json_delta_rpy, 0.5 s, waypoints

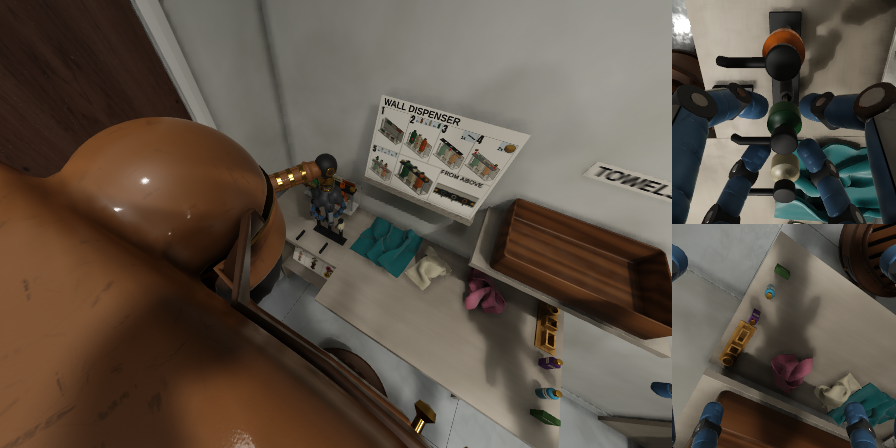R 487 -454 468, 0 0 -100, 0 100 0, 195, tips 0 -110 179, 109 0 179, 0 109 179, -109 0 179. L 506 525 158, 1 0 -100, 55 84 1, 44, tips 0 32 179, 32 0 178, 0 -32 179, -32 0 179. Base. Head 45 53. Camera 87 53 946, 42 42 -80, 71 -70 0

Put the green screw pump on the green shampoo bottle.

{"right": {"rotation": {"roll": 0.0, "pitch": -0.1, "yaw": 0.0}}, "left": {"position": {"x": -0.3, "y": 1.0, "z": -10.0}, "rotation": {"roll": 0.1, "pitch": -0.2, "yaw": 0.0}, "thumb": {"thumb_x": 0.0, "thumb_y": 0.1, "thumb_z": 0.0}, "index": {"index_x": 0.1, "index_y": 0.0, "index_z": 0.0}, "middle": {"middle_x": 0.0, "middle_y": -0.1, "middle_z": 0.0}, "ring": {"ring_x": -0.1, "ring_y": -0.1, "ring_z": 0.0}}, "base": {"forward": -0.1, "left": 0.0, "turn_left": 0.0}}
